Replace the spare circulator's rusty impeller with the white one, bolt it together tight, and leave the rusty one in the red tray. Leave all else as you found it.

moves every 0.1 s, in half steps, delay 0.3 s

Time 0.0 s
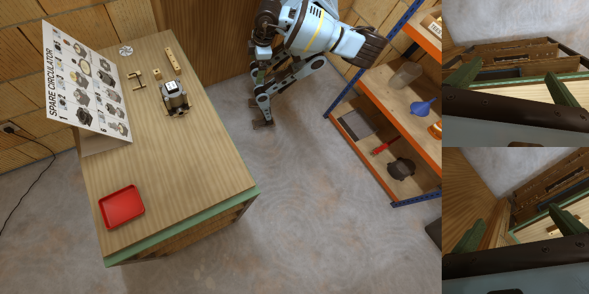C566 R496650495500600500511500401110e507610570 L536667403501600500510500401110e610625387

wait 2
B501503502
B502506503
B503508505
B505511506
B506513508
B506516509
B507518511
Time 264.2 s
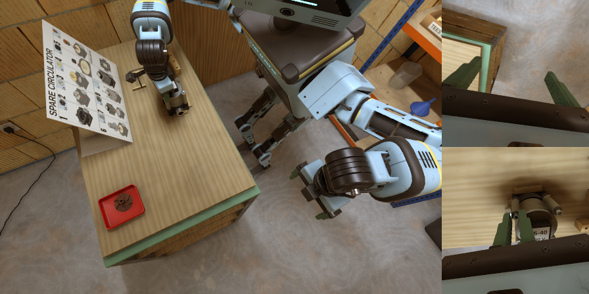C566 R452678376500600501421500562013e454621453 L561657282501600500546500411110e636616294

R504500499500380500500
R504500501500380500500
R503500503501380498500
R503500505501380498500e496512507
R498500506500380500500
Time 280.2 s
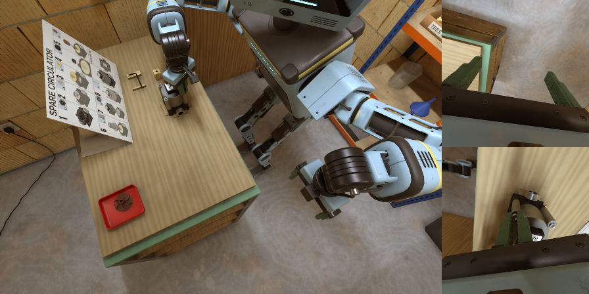C566 R468678384500600500426500433008e451628460 L561657282501600500546500411110e636616294

R500500500500622500500
R500500500500620500500
R500500500502620501500
R500500500502620501500e509474498
R500500500499620502500
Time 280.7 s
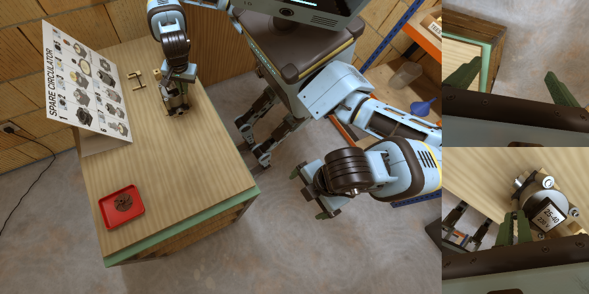C566 R468678384500600500407501537008e452623460 L561657282501600500546500411110e636616294

R500500500499620502500
R500500500500620500500
R500500500500622500500e511472497
R500500500502620501510
R502500501502558501505
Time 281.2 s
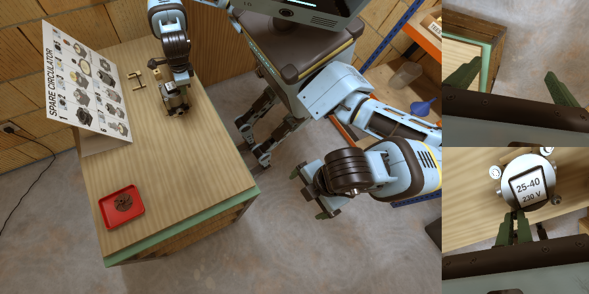C566 R468678384500600500493500600008e454617461 L561657282501600500546500411110e636616294

R504500499500462500500
R504500499500400500500
R503500503500382500500e491522502
R501500504500380500500
R499500504501378498500
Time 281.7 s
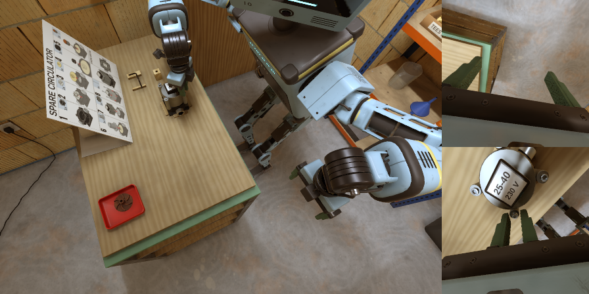C566 R469678384500600500507500600018e454616460 L561657282501600500546500411110e636616294

R498500501501380498500e493520504
R494500500500384500500
R495500496500384500500
R496500493500382500500
R500500492501380498500e496516493
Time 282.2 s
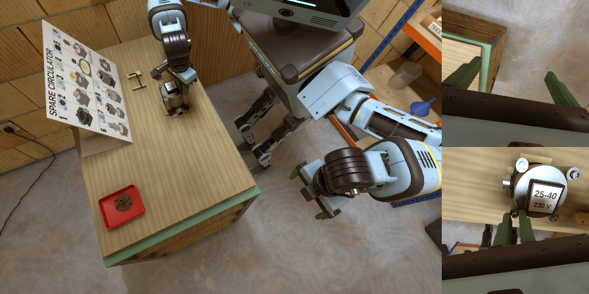C566 R469678385500600500414500551013e452622461 L561657282501600500546500411110e636616294

R504500493501380498500e496516493
R504502495498380499500e497514497
R504502501500378500500
R503502505500378500500
R503498503500380500500
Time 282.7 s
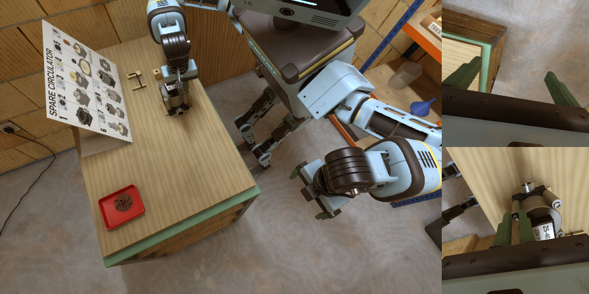C566 R469678383500600500416500446013e451627459 L561657282501600500546500411110e636615294

R501500504500380500500
R501500504501380498500e498512501
R499500504501382498500
R499500504500382500500
R497500503500384500500e498514501
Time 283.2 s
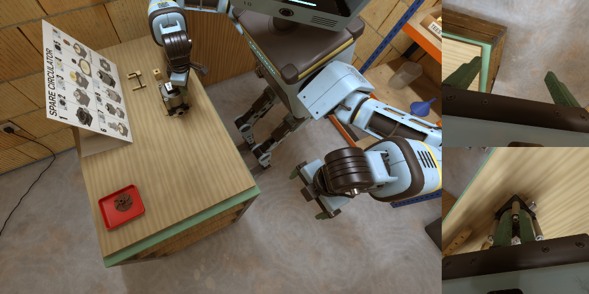C566 R469678384500600500512500401013e450632459 L561657282501600500546500411110e636616294

R496500501500386500500
R494500498500386500500
R497500497500384500500e500508494
R499500496502398501500
R499500498500442500500
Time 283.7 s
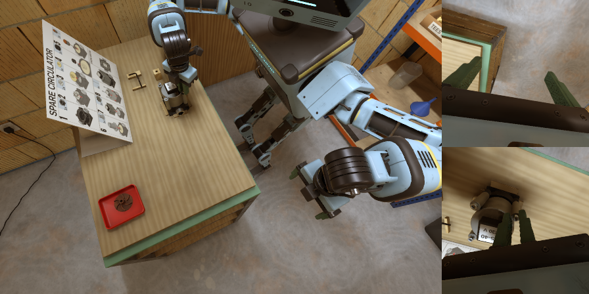C566 R468678385500600500593500464013e449636459 L561657282501600500546500411110e636616294

R501502498500482500500
R500500500
hold
R500500500500514500486
R500498500500560500500
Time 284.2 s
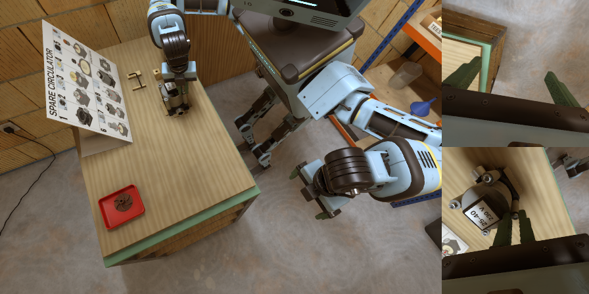C566 R468678384500600500599500510013e449637458 L561657282501600500546500411110e636616294

R500498500500600500500e503474503
R500498500500618500500e506456508
R500500500500620500500
R500500500499620502500e503478505
R500502500500622500500
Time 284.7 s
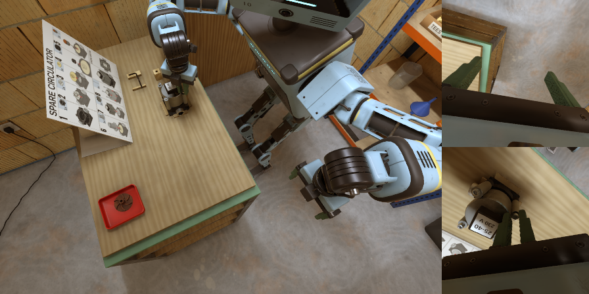C566 R468678384500600500587500450013e450632459 L561657282501600500546500411110e636616294

R500502500500622500500e503482503 Le500502500
R500502500500620500500
R500502500500620500500
R500502500500620500500e506478502
R501502498499616502500
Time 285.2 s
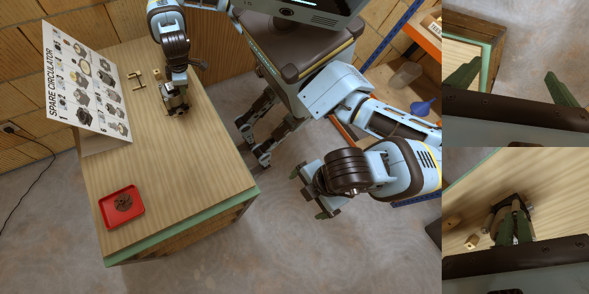C566 R468678384500600500493500400008e451627460 L561657282501600500546500411110e636616294

R501502498499612502500
R501502498500614500500e501494502
R501502498500618500500
R501502498500620500500
R499502498500620500500
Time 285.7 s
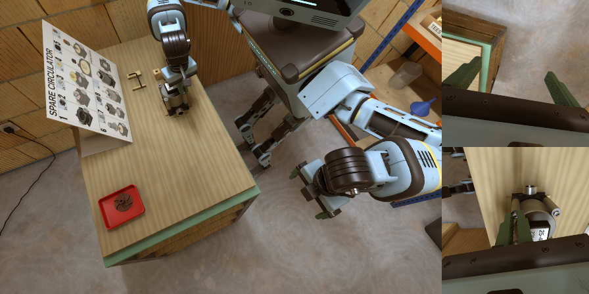C566 R468678384500600500409500459008e452623460 L561657282501600500546500411110e636616294

R499502498500620500500
R499502498499620502500e509476498
R499502498499620502500
R498502499499622502500
R498502499500622500500e513470498
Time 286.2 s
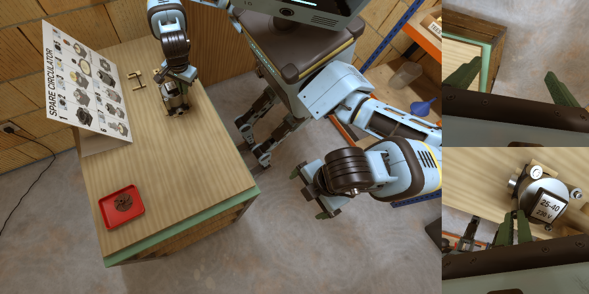C566 R468678384500600500423500564008e454618460 L561657282501600500546500411110e636616294

R498502499500620500500
R498502499502620501500
R498502499502604501510
R502502499501522502505
R504502499500432500500
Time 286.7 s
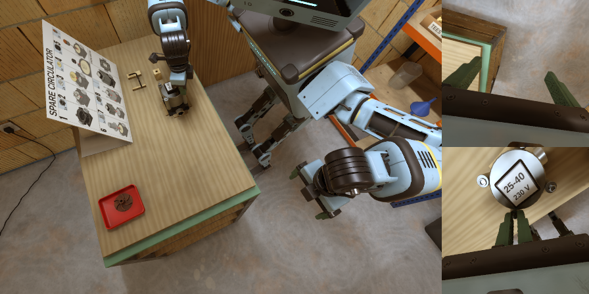C566 R468678384501600500524500597008e457611460 L561657282501600500546500411110e636616294

R506500502500388500500e489522501
R501500504500380500500
R501500504500378500500
R499502504500380500500e491524503
R496500501500380500500
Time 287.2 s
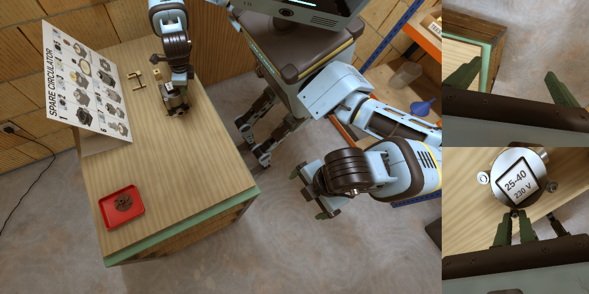C566 R469678384500600500476500597013e455614460 L561657282501600500546500411110e636616294

R494500498500380500500
R495498494501378498500e493520496
R498500493501378498500
R502500492500380500500
R504502495500380500500
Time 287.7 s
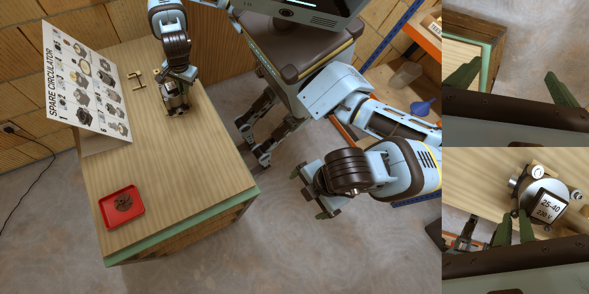C566 R468678384500600500402500521013e453621460 L561657282501600500546500411110e636616294

R505500497500380500500e495518494
R504500501501380498500
R503500503501380498500e496516499
R501502504500380500500
R501500504500378500500e497512503
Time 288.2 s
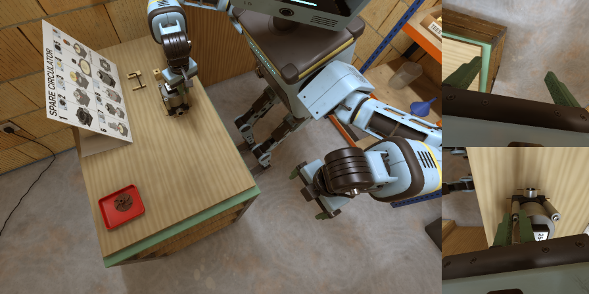C566 R469678383500600500439500421013e451626459 L561657282501600500546500411110e636616294

R501500504500378500500
R499500504501380498500
R497502503501380498500e496514505
R495500503500382500500
R496500501500384500500
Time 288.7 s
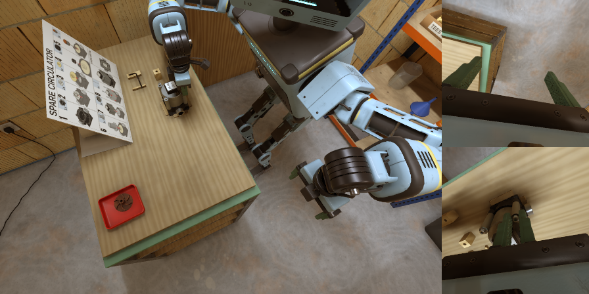C566 R469678384500600500544500410013e450631459 L561657282501600500546500411110e636616294

R497500497500386500500
R497500495500388500500
R499500496500424500500e500506494
R501500498502468501500
R500500500
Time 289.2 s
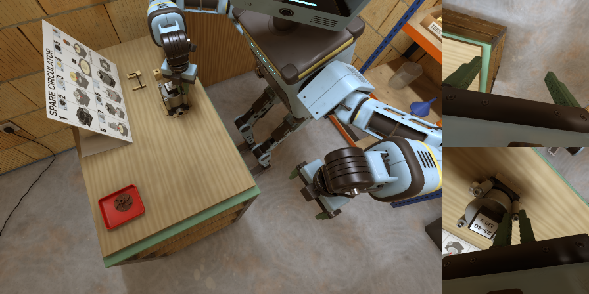C566 R468678384500600500600500496013e450635459 L561657282501600500546500411110e636616294

R500500500500500500500
R500500500500504500486
R500500500500540500500
R500500500500588500500
R500500500500614500500e503480505
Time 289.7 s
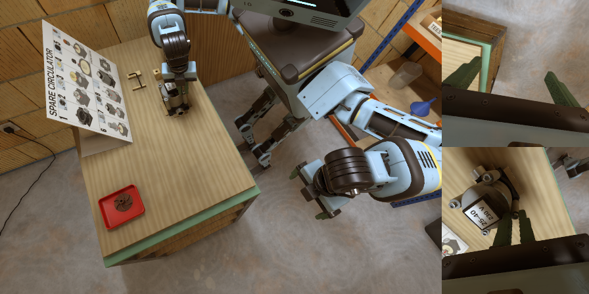C566 R468678384500600500600500509013e450635458 L561657282501600500546500411110e636616294

R500500500500620500500
R500498500499620502500
R500500500499620502500
R500500500500622500500
R500500500498622499500e501484504
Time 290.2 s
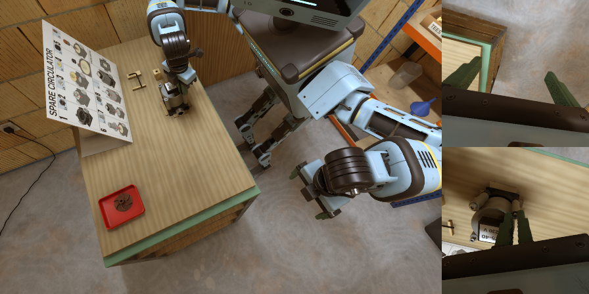C566 R468678384500600500564500423008e450631459 L561657282501600500546500411110e636616294

R500500500499620502500
R501500498499620502500e506476502
R501500498500620500500
R501500498500620500500
R501500498499622502500
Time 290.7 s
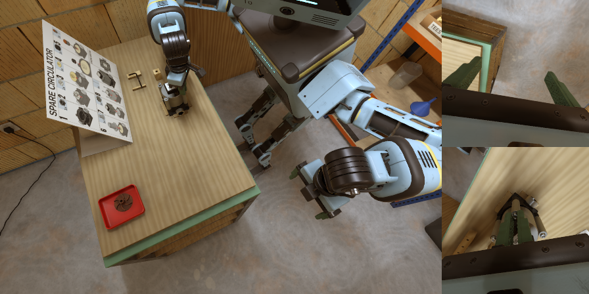C566 R468678384500600500458500409008e451627459 L561657282501600500546500411110e636616294

R501500498499622502500e505480504
R501500498499620502500
R499500498499620502500
R499500498499620502500e508476502
R499500498499620502500
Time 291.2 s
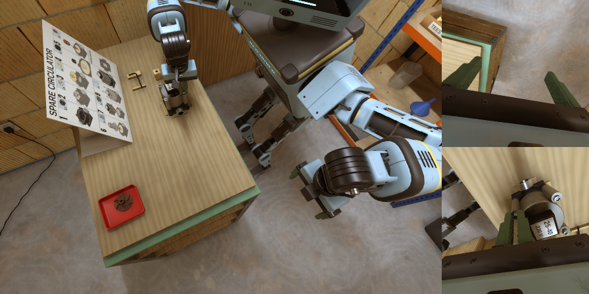C566 R468678384500600501400500498008e452622460 L561657282501600500546500411110e636616294

R499500498499620502500
R499500498499622502500e510472501
R499500498499622502500
R499500498499620502500
R498500499500620500500
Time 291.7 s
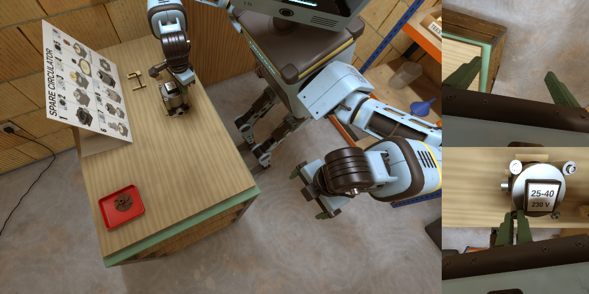C566 R468678384500600500465500594008e455616460 L561657282501600500546500411110e636616294

R498500499500614500510e514472496
R501500498500540500505
R504500499499446502500
R506502502500392500500
R503500503500380500500e488526505
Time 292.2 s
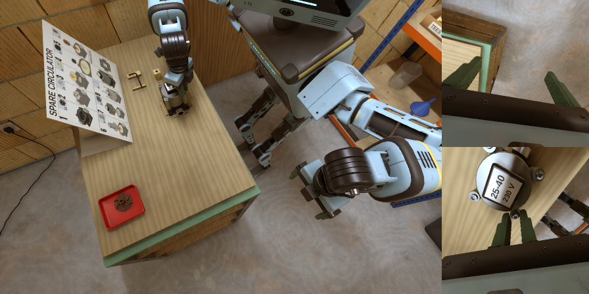C566 R468678384500600500540500591016e457610460 L561657282501600500546500411110e636616294

R501500504500380500500
R499500504500380500500
R495500503500382500500e493518502
R494500500500384500500
R495500496500382500500
